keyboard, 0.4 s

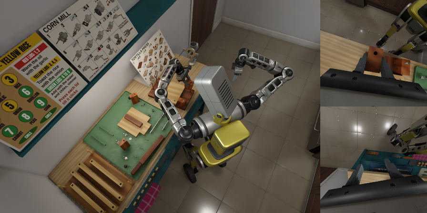R 445 1063 834, 0 100 0, -24 0 -97, 63. L 118 1132 842, 51 82 -27, -47 0 -89, 36. Base. Camera 1279, -8 87 49, 100 9 0

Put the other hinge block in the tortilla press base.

L> f49 k1 j1 x36
